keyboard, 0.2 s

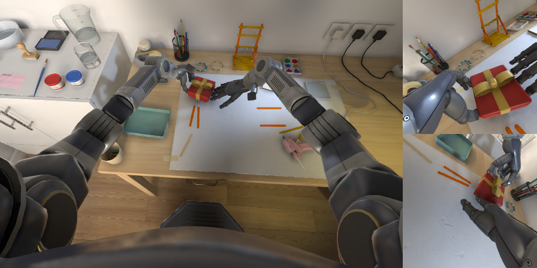R 147 679 501, 14 99 -6, -92 15 36, 47, tips 69 88 86, 34 145 95, 5 154 101, -23 148 94, -49 123 83. L -55 653 589, 25 97 -7, -25 0 -97, 55, tips 15 -12 124, 24 -82 125, 6 -81 125, -10 -40 66, -21 -39 59. Camera 697, 0 89 46, 100 0 0

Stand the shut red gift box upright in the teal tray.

R> z4 middle 1 3 -4 L> thumb 1 -1 0
